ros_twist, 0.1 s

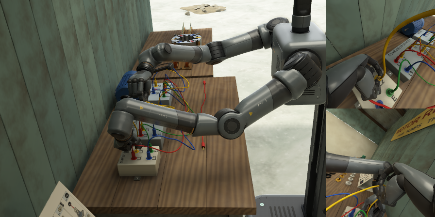R 624 250 245, 0 60 -80, 25 78 58, 0, tips 17 40 107, 24 49 108, 6 45 63, -14 43 56. L 654 272 85, -49 -43 -76, -85 43 30, 0, tips 8 -37 105, 24 -52 109, 6 -45 63, -14 -43 56. Base. Camera 361 1353 814, 15 -87 -47, -99 -12 -10

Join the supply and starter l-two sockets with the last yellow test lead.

right_twist: {linear: {x: 0.000, y: 0.000, z: 0.000}, angular: {x: 0.00, y: 0.00, z: 0.00}}
right_gripper: {position: 0.000}
right_thumb: {thumb_x: 0.000, thumb_y: 0.000, thumb_z: 0.000}
right_index: {index_x: 0.000, index_y: 0.000, index_z: 0.000}
right_middle: {middle_x: 0.000, middle_y: 0.000, middle_z: 0.000}
right_ring: {ring_x: 0.000, ring_y: 0.000, ring_z: 0.000}
left_twist: {linear: {x: 0.002, y: 0.002, z: -0.018}, angular: {x: 0.00, y: 0.00, z: 0.00}}
left_gripper: {position: 0.000}
left_thumb: {thumb_x: 0.000, thumb_y: 0.000, thumb_z: 0.000}
left_index: {index_x: 0.000, index_y: 0.000, index_z: 0.000}
left_middle: {middle_x: 0.000, middle_y: 0.000, middle_z: 0.000}
left_ring: {ring_x: 0.000, ring_y: 0.000, ring_z: 0.000}
cmd_vel: {linear: {x: 0.000, y: 0.000}, angular: {z: 0.00}}
